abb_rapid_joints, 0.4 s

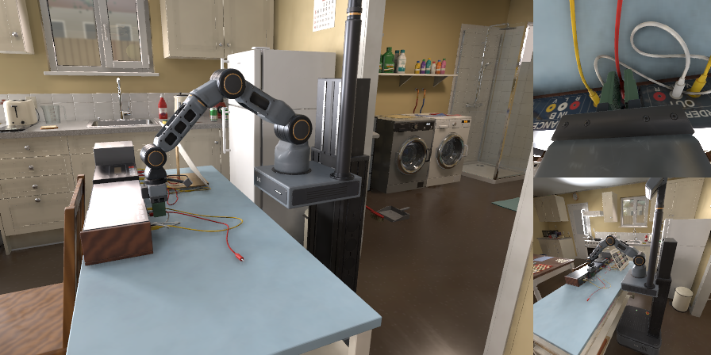R joints -5 52 85 0 44 6, 581 42 49, -2 0 -100, 3 100 0, 10. Torso joints 527. Base. Camera 705 1125 472, -41 -87 -28, -90 43 1
MoveAbsJ [-4.7,51.9,84.6,-0.1,44.4,6.5], vmax, fine, tool0;
g_MoveTo 10.4;
Set_torso [527.5];
Set_base [0.0,0.0,0.0];

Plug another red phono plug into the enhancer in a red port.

MoveAbsJ [-4.6,53.3,81.5,-0.1,45.6,6.4], vmax, fine, tool0;
g_MoveTo 0.0;
